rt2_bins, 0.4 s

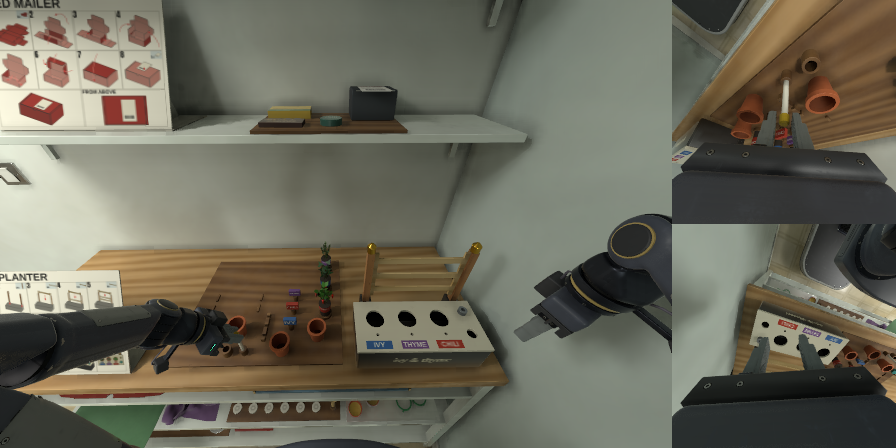R 274 -358 332, 15 7 -99, -43 90 0, 41. L 382 272 115, 35 -36 -87, 71 70 0, 22. Base. Camera 59 -1 720, 81 -1 -59, -1 -100 0

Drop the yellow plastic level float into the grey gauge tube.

0 128 128 128 128 128 128 159 128 128 131 128 128 128 255 128 128 128
